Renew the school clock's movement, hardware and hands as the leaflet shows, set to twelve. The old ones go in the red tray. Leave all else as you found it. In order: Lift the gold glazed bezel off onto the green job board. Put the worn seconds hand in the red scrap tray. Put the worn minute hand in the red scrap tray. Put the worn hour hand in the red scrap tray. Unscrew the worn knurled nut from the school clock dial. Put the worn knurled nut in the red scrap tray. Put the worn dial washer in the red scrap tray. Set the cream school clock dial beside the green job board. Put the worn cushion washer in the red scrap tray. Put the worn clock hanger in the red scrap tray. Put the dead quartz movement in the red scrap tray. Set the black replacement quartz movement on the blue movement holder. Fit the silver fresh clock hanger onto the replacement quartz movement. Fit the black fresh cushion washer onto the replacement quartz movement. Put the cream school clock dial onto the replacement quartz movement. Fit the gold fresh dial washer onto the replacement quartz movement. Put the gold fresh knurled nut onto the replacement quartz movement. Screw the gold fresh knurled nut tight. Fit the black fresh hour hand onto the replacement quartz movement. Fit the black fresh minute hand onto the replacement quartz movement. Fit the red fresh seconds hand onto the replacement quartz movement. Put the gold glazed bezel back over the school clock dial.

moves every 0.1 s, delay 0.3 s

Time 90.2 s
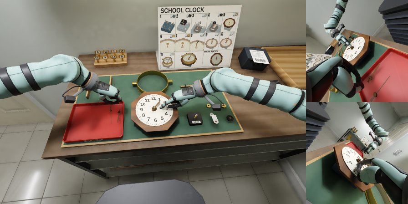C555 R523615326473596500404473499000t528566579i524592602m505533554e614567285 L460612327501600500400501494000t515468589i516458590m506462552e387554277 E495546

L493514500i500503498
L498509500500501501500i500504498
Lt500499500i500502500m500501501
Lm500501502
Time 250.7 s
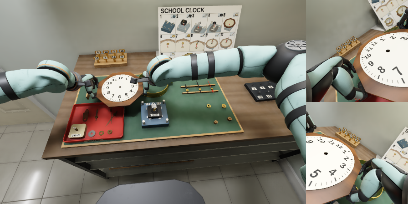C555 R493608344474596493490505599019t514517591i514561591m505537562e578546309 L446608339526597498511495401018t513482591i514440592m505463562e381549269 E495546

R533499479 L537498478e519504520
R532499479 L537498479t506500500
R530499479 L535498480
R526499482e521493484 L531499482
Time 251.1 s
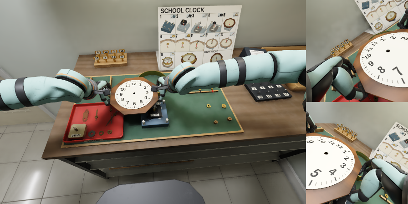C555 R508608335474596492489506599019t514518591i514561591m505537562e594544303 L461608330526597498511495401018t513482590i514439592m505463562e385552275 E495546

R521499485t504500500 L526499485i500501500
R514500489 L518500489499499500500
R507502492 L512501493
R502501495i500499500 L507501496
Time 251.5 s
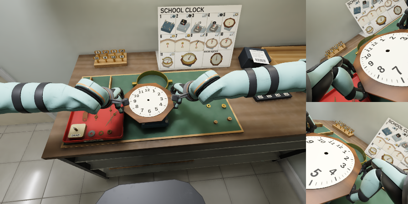C555 R522608328474596491488506599019t514518590i514561592m505537562e606542295 L475608322526597498511495401018t513482590i514439592m505463562e393554283 E495546

Lt506501501
hold
R497499498t504501500 L502498499
L502498499501500500500
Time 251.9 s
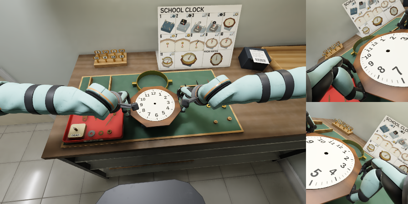C555 R527609325474596491488506599019t514518590i514561592m505537562e610541291 L480609319526596497512494401018t514482590i514439592m505463562e397556286 E495546

R496501499502500501500 L501498499503500501500i500500499
R495502499504499502500 L500498499504499502500
R496504498 L501501499503499502500t506500500
R497505498 L502504499
R497507498 L502507499
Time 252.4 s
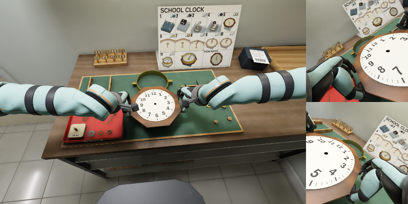C555 R527609325474596491488506599018t514518590i514561592m505537562e611542291 L480609319526597498511495401019t514482591i514439592m505463562e397556286 E495546

R497507498 L502508499
R497504498 L502505499
hold
Rt504500500 Lt506500501
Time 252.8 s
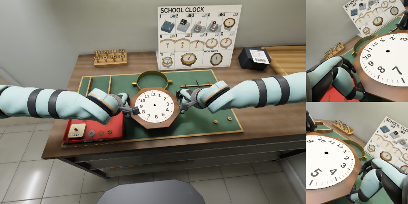C555 R526613325472596494487503599018t514518590i514561592m505537562e611545291 L479611319524597501512498401019t514482590i514439591m505463562e398558286 E495546

hold
Li500500501
R497500497i500499499 L502500498
R497501497 L501502498
R497503497 L501504499t505499500
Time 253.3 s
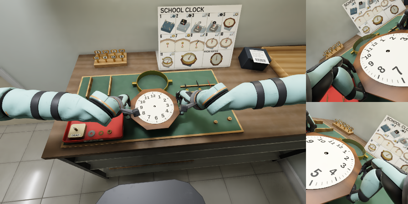C555 R526614325472596494488503599018t514518590i514561592m505537562e611546291 L479613319524597501512498401019t514482591i514439591m505463562e398559285 E495546

R497505498 L502505499
R497506498 L502506499
R497506498 L502507499i500500499
R497503498
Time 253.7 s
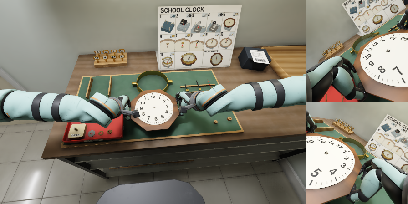C555 R526616325472596494488503599018t514518590i514560591m505537562e610547291 L479615319524597501512498401019t514483591i514439592m505463562e398560285 E495546

R497500498i500500501 L502500499
hold
Lt505499500
R498499498
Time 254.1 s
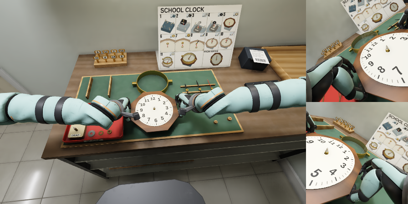C555 R526618325472596494487503599018t514518590i514561591m505537562e610549292 L479617319524597501512498401019t514482591i514439591m505463562e398562285 E495546

R503499499 L497498499i500501500
R507498499t504500501 L492497498t505499500
R510496499501501499500 L491492498
R511494500t499500500 L494486499500501499500t499497500i500502500
R510487501500498499500t497500500 L500484503499508497500t497495500i501505500
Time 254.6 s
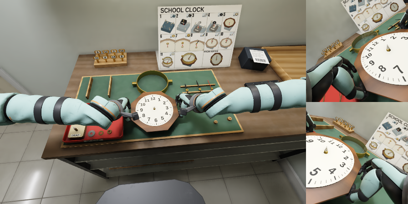C555 R527618325472596494487503599018t516518590i514561592m505537562e611549291 L478617319524597501512498401018t517482591i514439591m505463562e397562284 E495546

R511481501500494499500 L507485509498516495500t496496500e492486496
R518484502502485498500 L514489514498524492500t497497500i500505500e494489497
R526491504504475497500 L518493517498529490500t499498500i500505500
R531494505505470497500e512476479 L520494519498531489500t500498500
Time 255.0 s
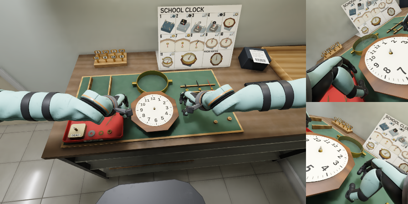C555 R532614325474596494485502599018t516518591i514561592m505537562e614546288 L477612320527596498503497400013t516478591i514443591m505463562e394558282 E495546

R532496505505470497500e505470485 L519494519498530488500t500498500i501505500e505495505
R528496505504474498500e499473493 L515495515499524490500t500497500i501505500e512498510
R523496505504478498500e500486495 L510497510500516493500t500497500e510502508
R520497505504481498500e505502493 L506498507500512495500t500497500i500502500
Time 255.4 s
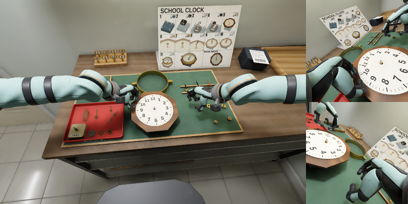C555 R544612327481598491450498587018t515518591i514560592m505537562e620536279 L485610327536591480460496408008t515475591i515448591m505463562e393554283 E495546

R522498504504478497500e509516492 L505501505500510496500t500497500
R529500504504472497500e509520493 L504507502500506497500t500496500
R536501505505468497500e505516498 L503508501t500499499i500502499
R538503505506467497500 L501507500t500499499i499500500
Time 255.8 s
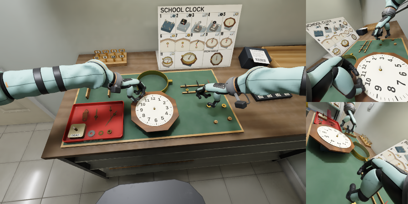C555 R555610330487599492424495565018t515518591i514560592m505537562e622529275 L490608331539587471439500421002t515472591i516452592m505463562e398554286 E495546

R539505506506467497500 L499504499t500499500i500500501
R537507505505469497500 L499502498i500499500
R530509504504475497500 L499501498
R517511502502484497500
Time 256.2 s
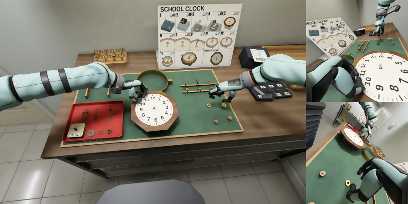C555 R571611333495600496403496523018t515518591i514560592m505537562e624536272 L491611332539587469436501423000t515470590i515452591m505463562e399559286 E495546

R507510500501493498500
R502505499e498507504 L499499499
Re499506502
R499498499500500499500
